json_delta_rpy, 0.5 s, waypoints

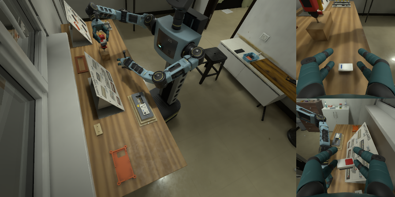R 472 -261 351, 15 87 -47, 99 -17 0, 36, tips 19 -26 131, 19 26 131, -19 27 131, -19 -28 131. L 315 -285 79, -22 -81 -54, -97 26 0, 58, tips 19 37 131, 19 -37 131, -19 -37 131, -19 37 131. Base. Camera 805 606 933, -40 -42 -81, -79 60 9

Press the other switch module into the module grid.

{"right": {"position": {"x": 0.0, "y": 0.2, "z": 0.1}, "thumb": {"thumb_x": -0.1, "thumb_y": 0.0, "thumb_z": -0.5}, "index": {"index_x": 0.0, "index_y": 0.3, "index_z": -0.6}, "middle": {"middle_x": 0.0, "middle_y": -39.0, "middle_z": -18.0}, "ring": {"ring_x": 0.0, "ring_y": 38.9, "ring_z": -18.0}}, "left": {"position": {"x": -0.5, "y": -0.3, "z": -31.9}, "rotation": {"roll": -0.4, "pitch": -0.4, "yaw": 0.0}, "thumb": {"thumb_x": 0.0, "thumb_y": 0.2, "thumb_z": 0.0}, "index": {"index_x": 0.0, "index_y": -0.3, "index_z": 0.0}, "middle": {"middle_x": 0.0, "middle_y": 0.5, "middle_z": 0.1}, "ring": {"ring_x": 0.0, "ring_y": 0.1, "ring_z": 0.0}}, "base": {"forward": 0.1, "left": 0.0, "turn_left": 0.0}}
